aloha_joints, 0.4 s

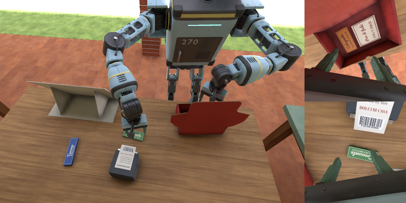R joints 110 41 -117 68 102 -69 14, 577 -361 114, 0 0 -100, 17 -99 0, 74. L joints 103 17 -94 97 86 -85 41, 441 23 167, 0 -1 -100, -62 -78 1, 82. Torso joints 482. Base. Camera 968 -280 867, -62 0 -79, 1 100 0
[1.789, 0.299, -1.642, 1.691, 1.508, -1.480, 0.723, 0.74, 1.914, 0.720, -2.040, 1.191, 1.789, -1.197, 0.243, 0.67, 0.482, 0.000, 0.000, 0.000]

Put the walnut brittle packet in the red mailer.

[1.807, 0.264, -1.628, 1.693, 1.531, -1.499, 0.468, 0.74, 1.912, 0.720, -2.041, 1.191, 1.789, -1.196, 0.244, 0.67, 0.482, 0.000, 0.000, 0.000]
